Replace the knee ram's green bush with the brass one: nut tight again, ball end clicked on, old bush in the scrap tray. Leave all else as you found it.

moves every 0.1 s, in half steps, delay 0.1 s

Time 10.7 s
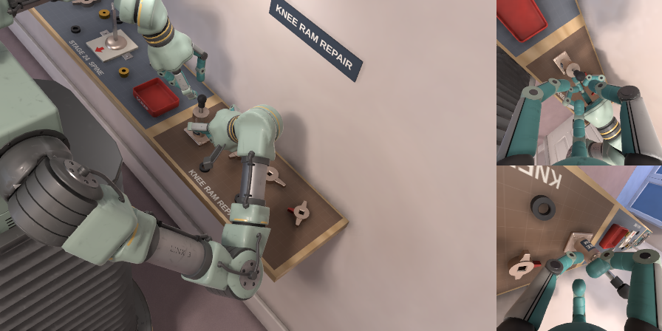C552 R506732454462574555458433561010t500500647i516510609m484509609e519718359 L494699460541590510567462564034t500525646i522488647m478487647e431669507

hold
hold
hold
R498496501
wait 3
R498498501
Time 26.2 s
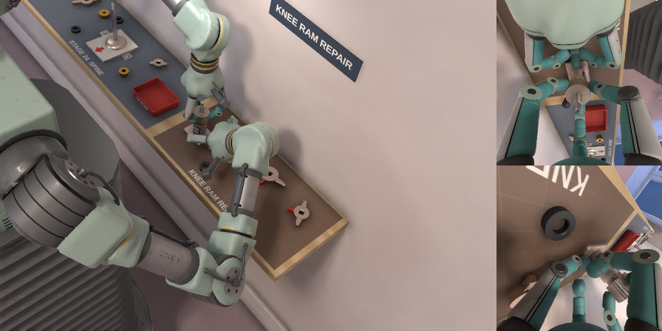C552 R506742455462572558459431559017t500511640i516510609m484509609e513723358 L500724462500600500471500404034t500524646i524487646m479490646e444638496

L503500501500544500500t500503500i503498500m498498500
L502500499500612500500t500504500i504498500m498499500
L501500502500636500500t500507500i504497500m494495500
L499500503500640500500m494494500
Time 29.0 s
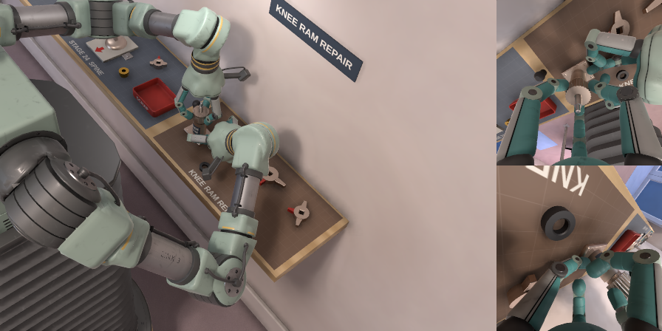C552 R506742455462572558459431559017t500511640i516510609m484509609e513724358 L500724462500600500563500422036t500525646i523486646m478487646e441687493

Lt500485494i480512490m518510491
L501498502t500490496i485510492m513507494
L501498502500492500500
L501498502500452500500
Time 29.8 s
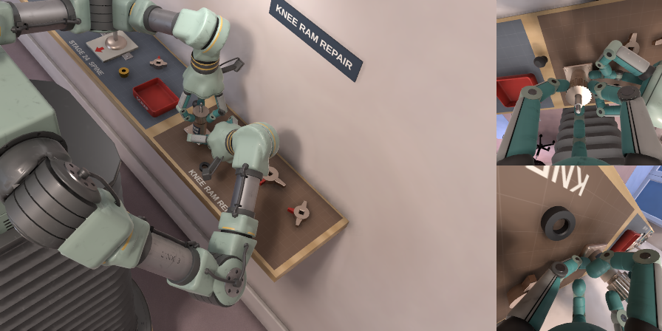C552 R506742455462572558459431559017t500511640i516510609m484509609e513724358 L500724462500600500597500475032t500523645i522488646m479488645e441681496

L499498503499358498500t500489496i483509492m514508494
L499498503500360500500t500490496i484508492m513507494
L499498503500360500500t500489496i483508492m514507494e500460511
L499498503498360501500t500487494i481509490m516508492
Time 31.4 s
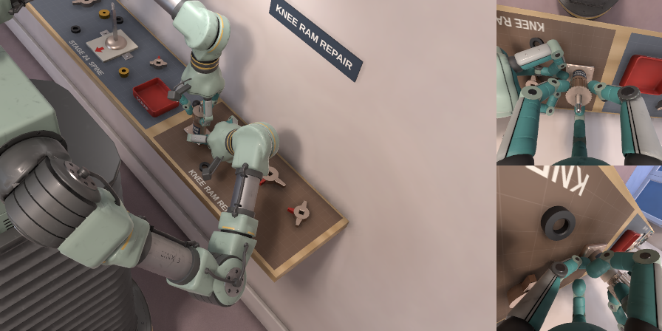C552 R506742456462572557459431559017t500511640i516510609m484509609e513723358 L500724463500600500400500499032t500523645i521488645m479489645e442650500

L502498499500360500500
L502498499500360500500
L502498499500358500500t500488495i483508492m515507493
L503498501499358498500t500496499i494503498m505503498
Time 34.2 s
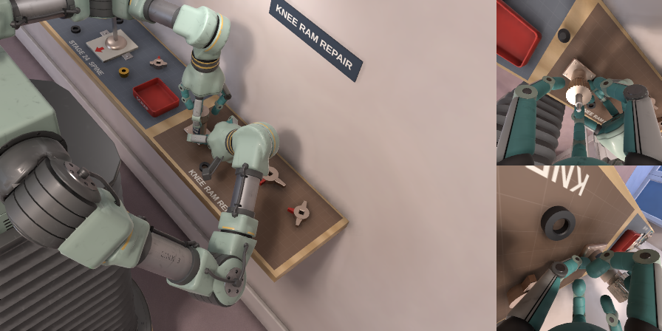C552 R506742456462572558459431559017t500511640i516510609m484509609e513724358 L500724462500600500599500515051t500534647i529483647m471484646e441677498

L498500501500640500500t500496500i496502500m503502500
L499500503500640500500t500488500i490506500m510506500e502544480
L499500503500632500500t500495499i493504498m506503499
L501500502500594500500t500498500i498501500m502501500
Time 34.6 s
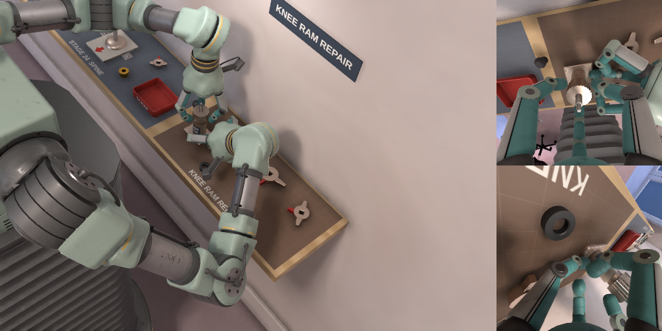C552 R506742456462572558459431559017t500511640i516510609m484509609e513724358 L500724462500600500571500430037t500526646i522487646m477487646e441685494

L501500502500548500500t500498500i499501500m502501500
Lt500490497i489507496m510506496
Lt500483494i480512491m520511491
Lt500481491i475514486m524514486
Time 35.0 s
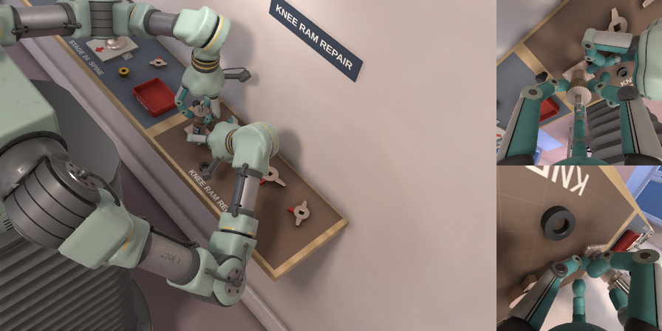C552 R506742456462572558459431559017t500511640i516510609m484509609e513724358 L500724462500600500562500421033t500523646i521488646m478488646e441687493

L498498501500492500500m524513487
L498498501500452500500
L498498501500408500500t500483492e497474514
L499498503499374498500
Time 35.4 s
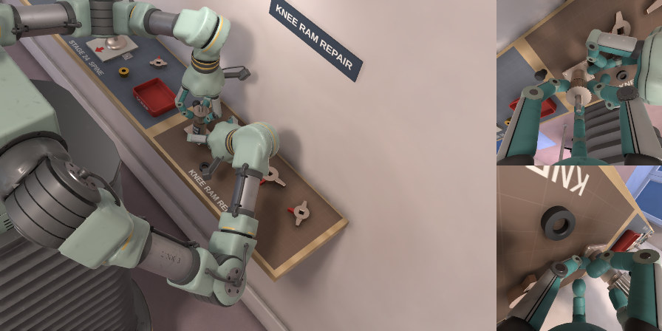C552 R506742456462572558459431559017t500511640i516510609m484509609e513724358 L500724462500600500579500438031t500523646i521488646m479488646e441684494

L499498503499362498500
L498498501498360501500e498462516
L498498501498358501500
L498498501498360501500
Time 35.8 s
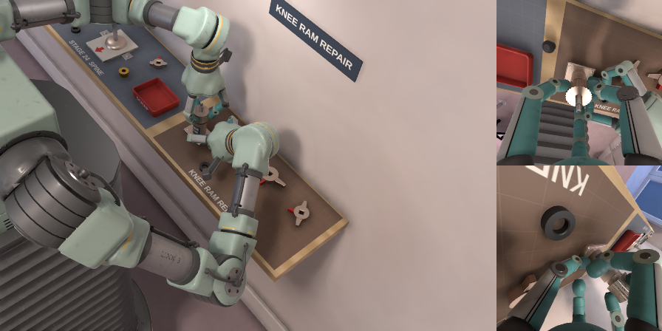C552 R506742456462572558459431559017t500511640i516510609m484509609e513724358 L500724462500600500599500517031t500523646i521489646m479488646e441678497

L500498500500360500500
L500498500500360500500
L500498500500358500500e499460509
L500498500498358501500
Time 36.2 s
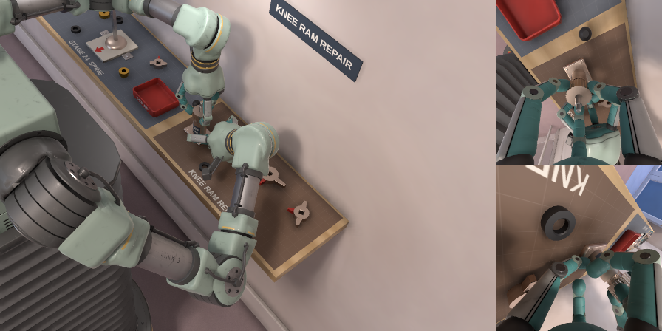C552 R506742456462572558459431559017t500511640i516510609m484509609e513724358 L500724463500600500552500585031t500523646i522489646m479488646e441669499

L500498500498360501500i475511486m522513488
L500498500498360501500
L500498500500360500500
L500498500500360500500
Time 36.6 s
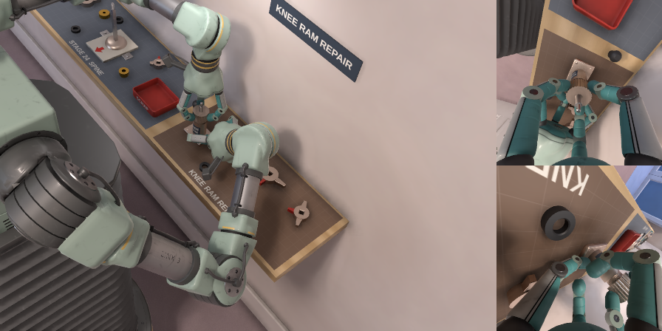C552 R506742456462572558459431559017t500511640i516510609m484509609e513724358 L500724463500600500470500595031t500523646i521488646m479489646e441661500

L500498500500360500500e504462498
L500498500499358498500
L502498499499358498500
L502498499500360500500
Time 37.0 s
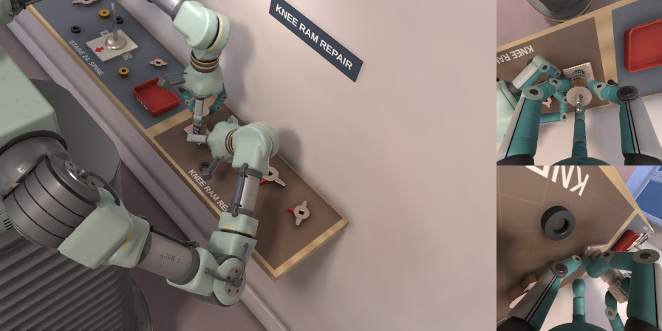C552 R506742456462572557459431559017t500511640i516510609m484509609e513724358 L500724462500600500408500540031t500523646i521488646m479489646e442654500

L503498501498360501500
L501498502498360501500
L501498502499358498500
L501498502500360500500
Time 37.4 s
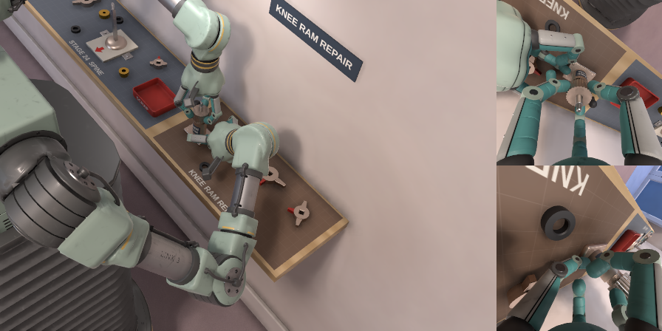C552 R506742456462572558459431559017t500511640i516510609m484509609e513724358 L500724462500600500410500457031t500523646i521488646m478489646e443645498

L501498502500360500500t500487494i482509491m518509491
L501498502498360501500t500496499i493503498m507503498
L501498502500374500500t500501500i501500500m499500500
L501498502499454498500t500502500i502499500m498499500
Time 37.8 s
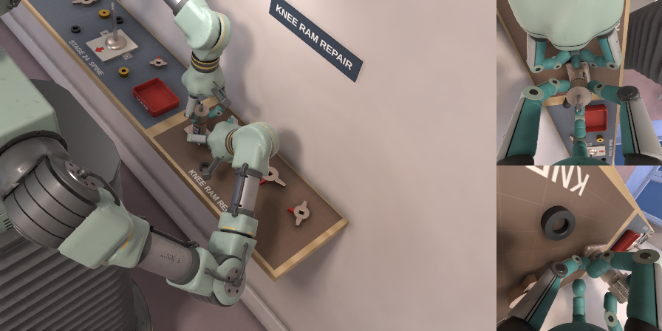C552 R506742456462572558459431559017t500511640i516510609m484509609e513724358 L500724462500600500478500403035t500525646i522488646m477488646e445637495

L501500502500544500500t500503500i502498500m498499500
L498500501500612500500t500504500i503498500m497498500
L499500503500636500500t500507500i506496500m495496500
L499500503500640500500t500506500m495496500e491556519
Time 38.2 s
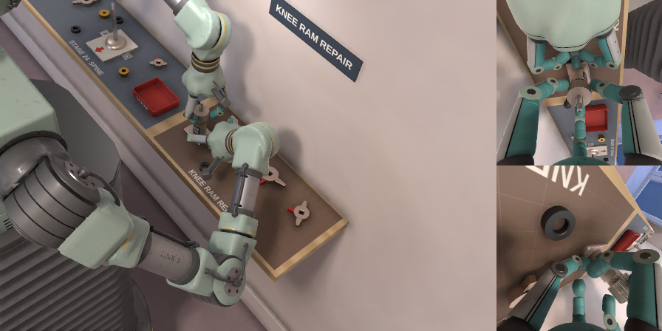C552 R506742456462572558459431559017t500511640i516510609m484509609e513724358 L500724462500600500434500425043t500529646i525485646m474486646e444641497

L499500503500640500500i504498500m497497500
L499500503500640500500t500502500
L499498503500640500500
L498500501500640500500
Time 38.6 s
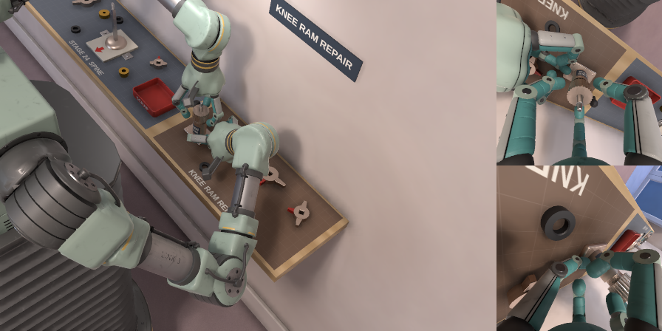C552 R506742456462572558459431559017t500511640i516510609m484509609e513724358 L500723462500600500400500501051t500533646i529484646m471483647e442650499

L500500500500642500500
L499500503500642500500
L501500502500640500500
L499500503500640500500
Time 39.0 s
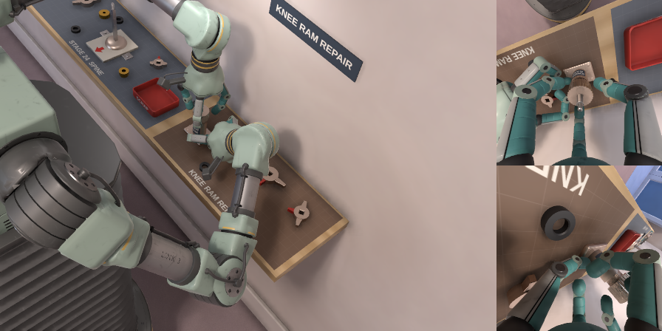C552 R506742456462572558459431559017t500511640i516510609m484509609e513724358 L500724462500600500443500582051t500533646i529484646m471483647e441658500

L499500503500640500500e496550500
L499500503500640500500
L501500502500640500500
L500500500500640500500
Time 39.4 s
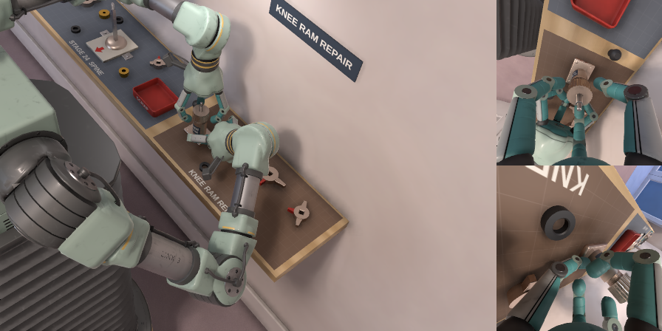C552 R506742456462572558459431559017t500511640i516510609m484509609e513724358 L500724462500600500514500599051t500533646i529484646m471483647e441666500

L500500500499640498500e499550492
L498498501499640498500
L499500503500640500500
L499500503502642499500
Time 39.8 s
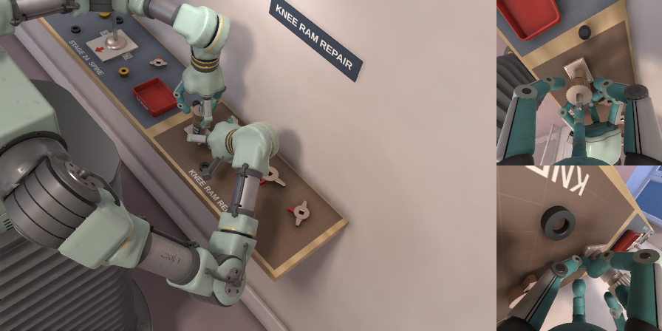C552 R506742456462572558459431559017t500511640i516510609m484509609e513724358 L500723462500600500589500545051t500533646i529484646m471483647e441674499

L501500502500642500500e502546484
L500500500500640500500
L500500500500640500500t500497500i497502500m504502500
L499500503500640500500t500489500i490505500m510506500e501548478
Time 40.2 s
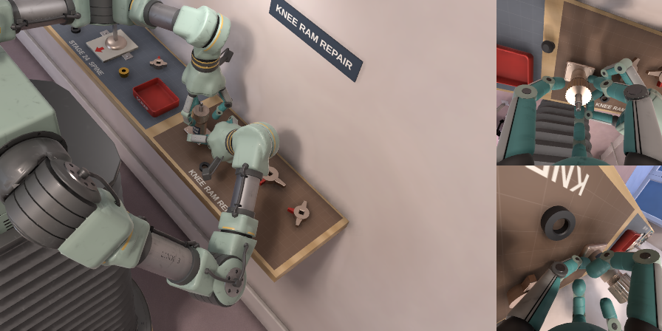C552 R506742456462572558459431559017t500511640i516510609m484509609e513724358 L500724462500600500596500473050t500533646i528484646m471484647e441681496

L499500503499632498500t500491500i493504500m507504500
L499500503500592500500t500495499i493504498m507504498
L500500500500548500500t500490496i486509493m514508493
Lt500485493i480512489m521511489
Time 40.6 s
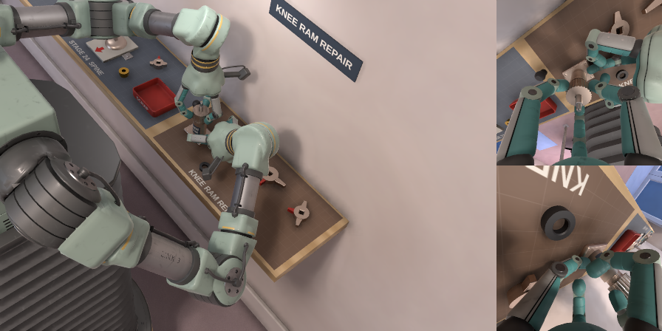C552 R506742456462572558459431559017t500511640i516510609m484509609e513724358 L500724462500600500562500421033t500524645i521487646m478488646e441687493

L500498500i481512490m519510490
Lt500486494i480513490m520511490
L499496503500492500500t500486494i480513489m521511489
L499496503500452500500t500484493i479514488m522512488
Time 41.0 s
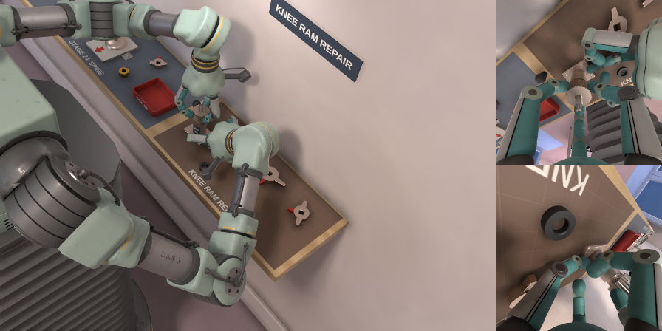C552 R506742456462572558459431559017t500511640i516510609m484509609e513724358 L500724462500600500562500422032t500523645i521487646m479488645e441687493

L499496503500406500500
L499496503500374500500e498460520
L499496503500362500500
L499496503500360500500
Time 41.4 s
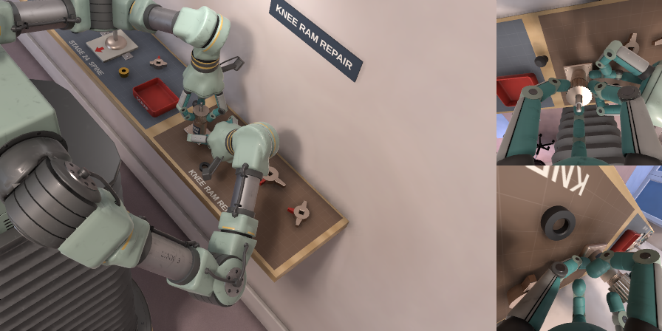C552 R506742456462572558459431559017t500512640i516510609m484509609e513724358 L500724462500600500599500485032t500524645i522489646m480488645e441681496

L499496503500360500500i477511488m520513489e498458516
L499496503500360500500
L499496503500360500500
L498496501500358500500
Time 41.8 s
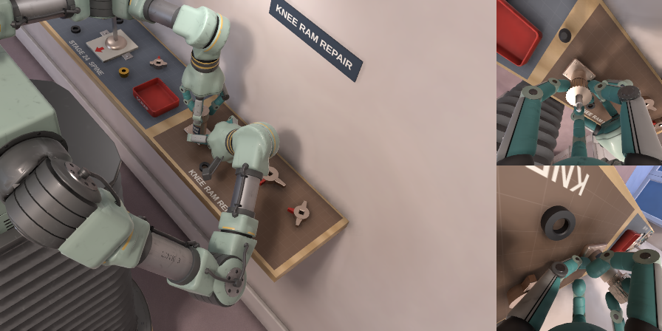C552 R506742456462572558459431559017t500511640i516510609m484509609e513724358 L500724462500600500583500556032t500524645i521488646m480488646e441673499

L498496501500358500500e501456508
L498496501498358501500
L498496501498360501500
L498496501498360501500
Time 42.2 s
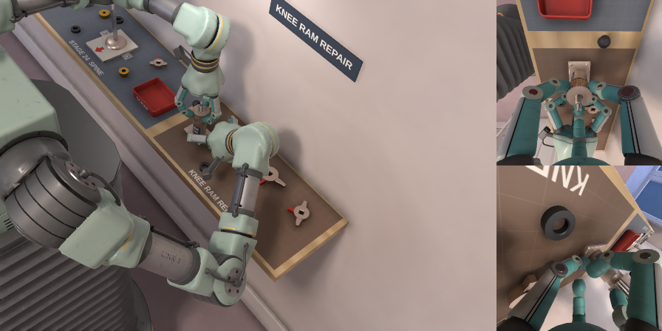C552 R506742456462572558459431559017t500511640i516510609m484509609e513724358 L500724462500600500501500600032t500524645i521488645m479488646e441665500

L500496500500360500500
L500496500500360500500e501458502
L500496500500360500500
L498498501498360501500
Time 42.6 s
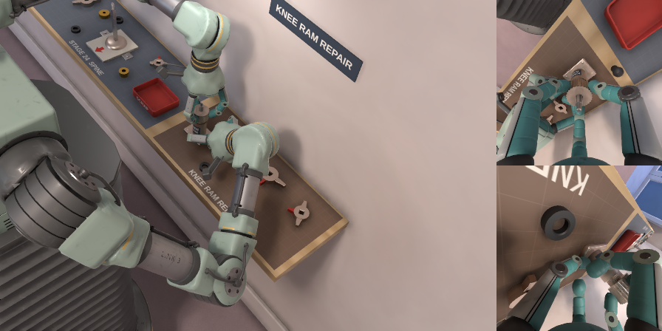C552 R506742456462572558459431559017t500512640i516510609m484509609e513724358 L500724462500600500433500574032t500524645i521488645m479489646e441657500

L500496500498358501500
L500496500498358501500
L500496500500360500500
L498498501500360500500e507462491
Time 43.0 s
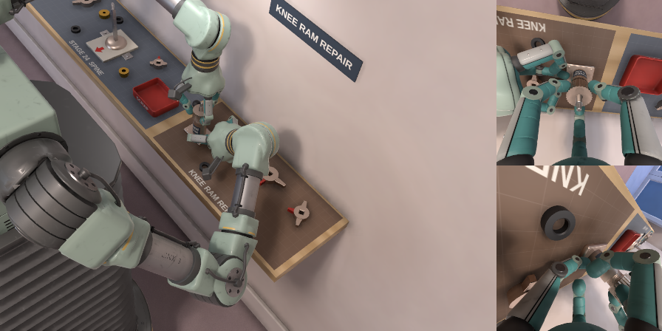C552 R506742456462572558459431559017t500511640i516510609m484509609e513724358 L500724462500600500400500498032t500524645i521488645m479488646e442649499

L500496500500360500500
L501496502499360498500
L501498502499360498500t500488495i484509492m516510492
L499498503500360500500t500496499i494503498m506504498
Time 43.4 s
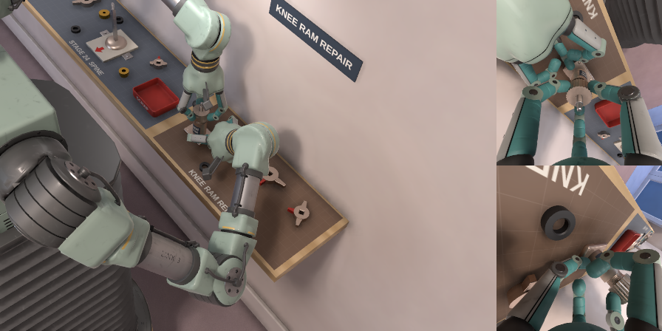C552 R506742456462572558459431559017t500511640i516510609m484509609e513724358 L500724462500600500435500424032t500524645i521488645m479488646e443641497

L500496500500374500500t500501500i501500500m499500500
L500498500500452500500t500502500i502499500m498499500
L500498500499544498500t500503500i502498500m498499500
L499500503500612500500t500504500i503498500m497499500
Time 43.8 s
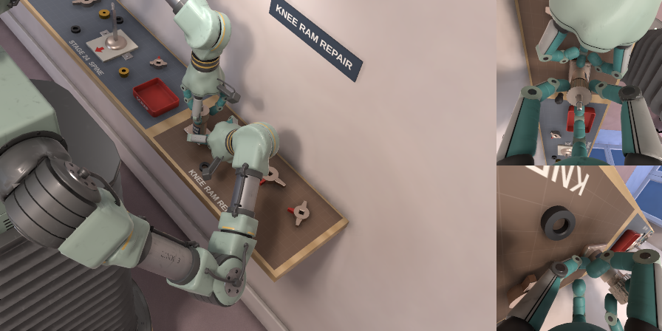C552 R506742456462572558459431559017t500512640i516510609m484509609e513724358 L500723462500600500469500405038t500526646i523487646m476487646e444637495

L498500505500636500500t500506500i506497500m495497499
L500500504500640500500t500506501m495496500
L499500503500640500500i504498500
L499500503500640500500
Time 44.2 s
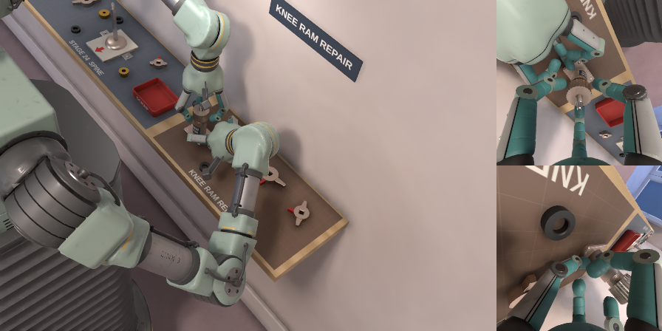C552 R506742456462572558459431559017t500511640i516510609m484509609e513724358 L500723462500600500409500459050t500533647i528484646m471483646e443645498

L499500503500640500500t500501500
L498500501500642500500
L500500500500642500500e498550505
L500500500500640500500
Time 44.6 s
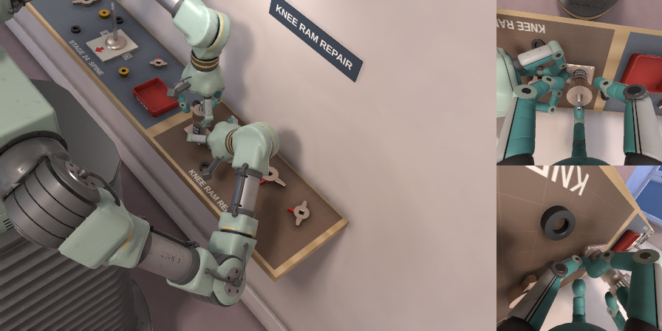C552 R506742456462572558459431559017t500512640i516510609m484509609e513724358 L500723462500600500415500552051t500534647i529484646m470483646e442653500

L499500503500640500500
L499500503500640500500
L499500503502640499500
L501500502500640500500e498550496
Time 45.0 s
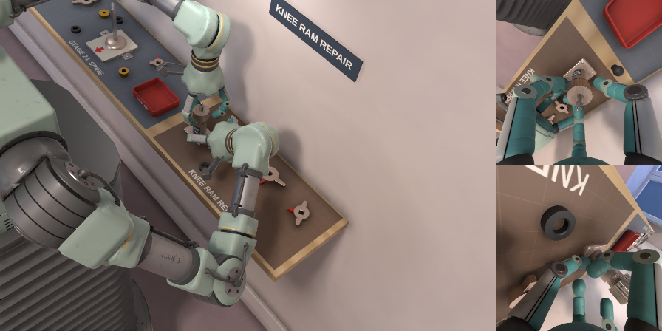C552 R506742456462572558459431559017t500511640i516510609m484509609e513724358 L500723462500600500472500596052t500534647i529484646m470483646e441661500

L501500502500640500500
L499500503500640500500
L498498501499640498500
L498498501499642498500
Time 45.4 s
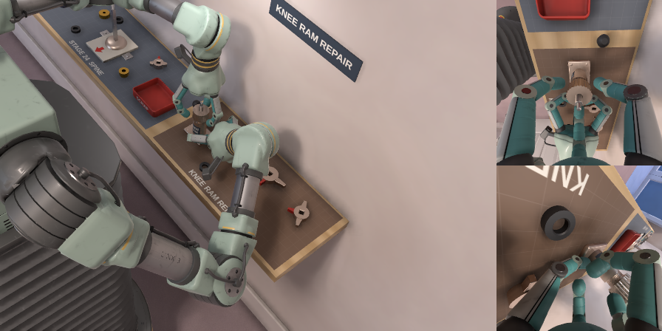C552 R506742456462572558459431559017t500511640i516510609m484509609e513724358 L500723462500600500562500578052t500534647i529484646m470483646e441669500

L500500500500642500500e501550487
L501500502502640499500
L501500502502640499500
L499500503500640500500
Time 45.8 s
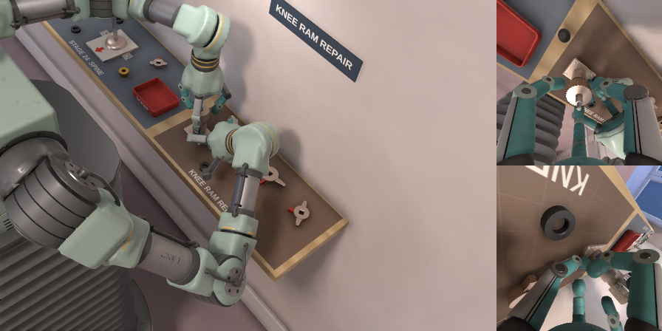C552 R506742456462572558459431559017t500511640i516510609m484509609e513724358 L500723462500600500600500504052t500534647i529484646m470483646e441677498

L498500501500640500500t500496500i497501500m503502500e501544482
L498500501500640500500t500488500i491505500m510506500
L501500502500632500500
L501500502500594500500t500497499i496502499m504502499
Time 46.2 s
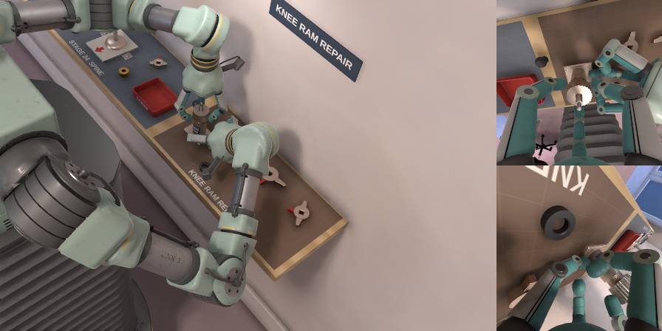C552 R506742456462572558459431559017t500511640i516510609m484509609e513724358 L500723462500600500577500436036t500525647i523487646m477487647e441684494

L499500503500548500500t500492496i489506495m510506495
Lt500485493i481512490m519510490
Lt500482492i478514488m523512488
Lm521511489
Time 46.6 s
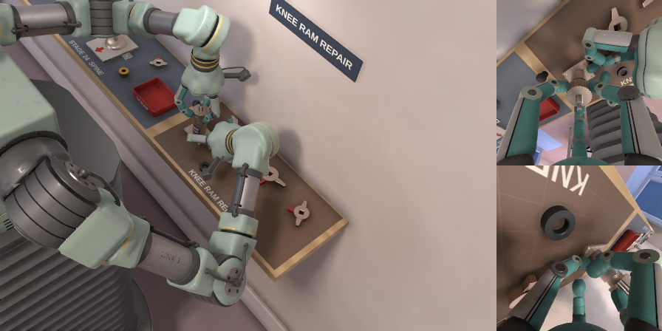C552 R506742456462572558459431559017t500511640i516510609m484509609e513724358 L500723462500600500562500421032t500524646i521487645m479489645e441686494

L500498500500492500500e501504497
L500498500500452500500e502490504
L500498500500406500500i480514488
L499496503500370500500e497462519
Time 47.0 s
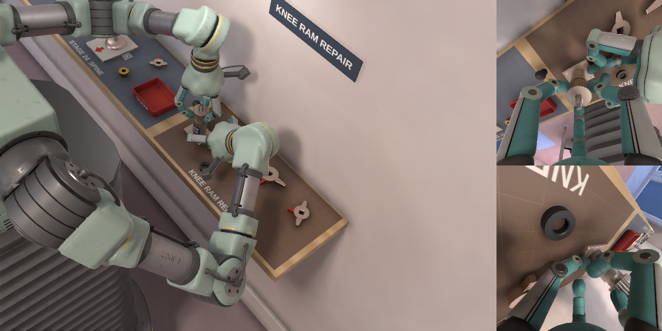C552 R506742456462572558459431559017t500511640i516510609m484509609e513724358 L500724462500600500579500438032t500523645i521487645m480488645e441684494

L499498503500358500500
L499498503500356500500
L499498503498356501500
L499496503498356501500e498454516
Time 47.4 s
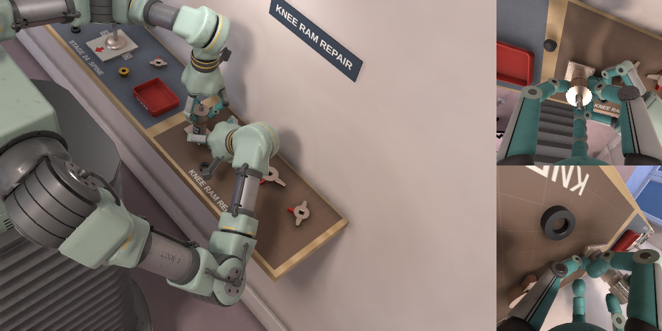C552 R506742456462572558459431559017t500512640i516510609m484509609e513724358 L500723462500600500595500530032t500524646i521488645m480488645e441676498

L499498503500356500500
L499498503500356500500
L498498501500356500500e501454508
L498498501498356501500
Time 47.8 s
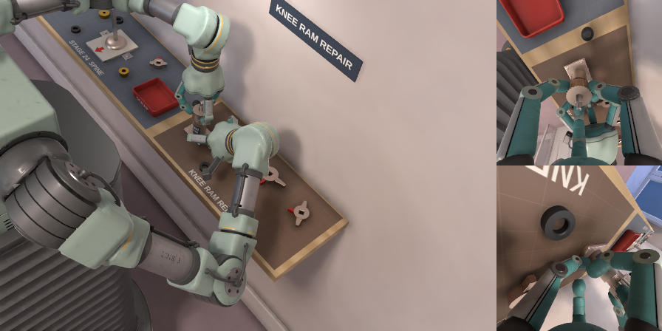C552 R506742456462572558459431559017t500511640i516510609m484509609e513724358 L500723462500600500548500588032t500524646i521488645m480488645e441668500

L498498501498356501500
L498498501498356501500e500460504
L498498501500356500500
L498498501500356500500
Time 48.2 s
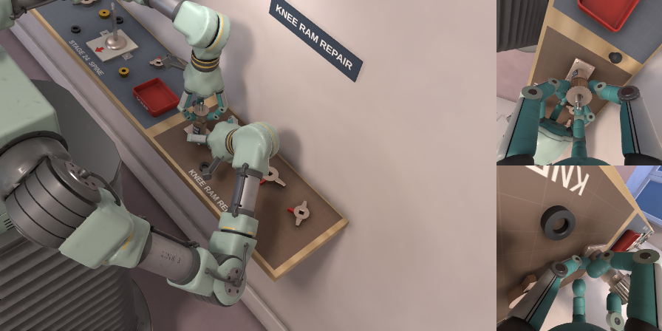C552 R506742456462572558459431559017t500512640i516510609m484509609e513724358 L500723463500600500464500593032t500524646i521488645m480488645e441661500

L498498501500356500500
L498498501498356501500i479514488m519512489
L500496500497356499500
L500496500498356501500e504462494
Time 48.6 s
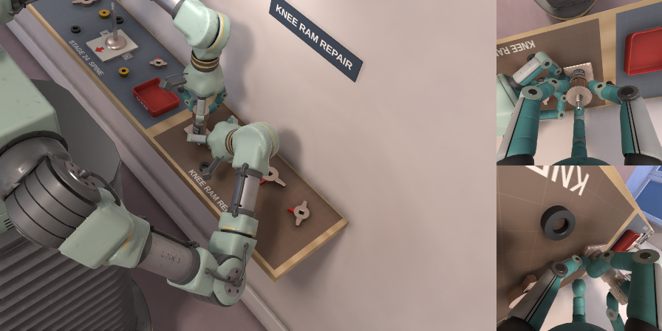C552 R506742456462572558459431559017t500512640i516510609m484509609e513724358 L500723463500600500402500521032t500524646i521488645m480488645e442652500

L500498500500356500500
L500498500500356500500
L500498500500356500500
L498496501500356500500
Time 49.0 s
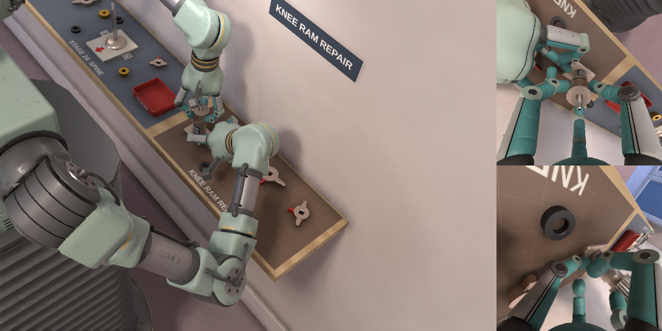C552 R506742456462572558459431559017t500511640i516510609m484509609e513724358 L500723462500600500415500448032t500524646i521488645m480489645e443644498

L500494500500356500500
L500492500500356500500
L500492500500364500500
L499492503500404500500
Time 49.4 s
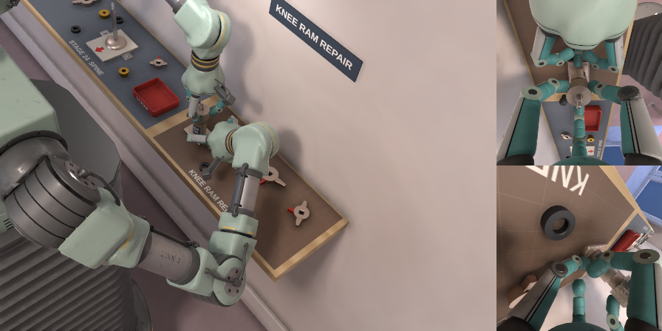C552 R506742456462572558459431559017t500511640i516510609m484509609e513724358 L500722462500600500493500400032t500524646i521488645m480489645e445635494

hold
hold
hold
hold
